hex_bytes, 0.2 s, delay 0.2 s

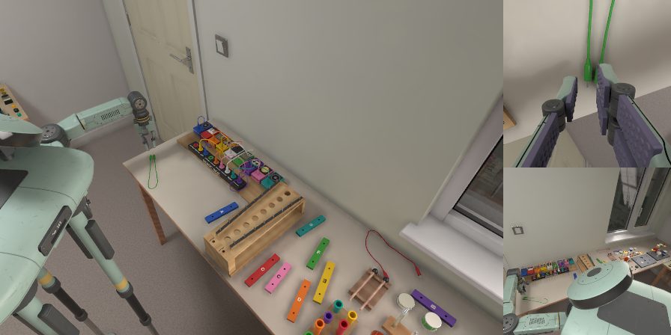R -504 1010 1199, 2 100 -3, -95 0 -32, 19. Base. Camera 1108, -1 70 72, 100 1 0

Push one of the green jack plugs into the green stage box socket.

7F68158148007FE810D69800800800
